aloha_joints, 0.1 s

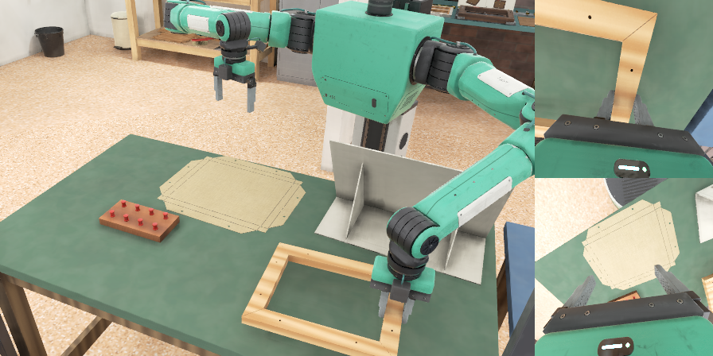R joints 99 51 -84 124 -78 98 -106, 459 -201 269, 0 0 -100, 0 100 0, 110. L joints 96 50 -118 75 -80 70 -138, 676 435 65, 0 1 -100, -34 94 1, 34. Torso joints 641. Base. Camera 1342 625 784, -66 -52 -54, -64 77 3
[1.683, 0.870, -2.051, 1.304, -1.402, 1.213, -2.408, 0.31, 1.725, 0.889, -1.458, 2.159, -1.361, 1.708, -1.851, 1.00, 0.641, 0.000, 0.000, 0.000]

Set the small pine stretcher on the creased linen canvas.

[1.685, 0.875, -2.043, 1.314, -1.395, 1.207, -2.411, 0.00, 1.725, 0.889, -1.458, 2.160, -1.361, 1.708, -1.850, 1.00, 0.641, 0.000, 0.000, 0.000]
